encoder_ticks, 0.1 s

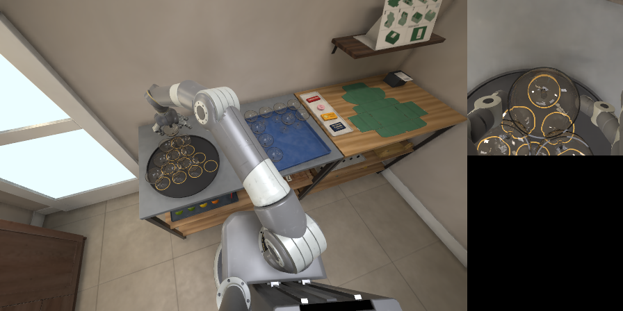R joints -28 60 20 60 -41 56 99, 686 475 132, 23 12 -97, 46 -89 -1, 84, tips 0 -57 176, 30 105 172, 0 51 178, -30 100 173. Torso joints 861. Camera 10 153 858, 55 -3 -84, -5 -100 0
1727,2732,2273,2734,1582,2690,3175,84,0,-57,176,30,105,172,0,51,178,-30,100,173,861

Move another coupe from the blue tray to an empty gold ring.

1728,2733,2271,2752,1585,2669,3188,70,0,-52,176,30,111,168,0,43,178,-30,100,174,861
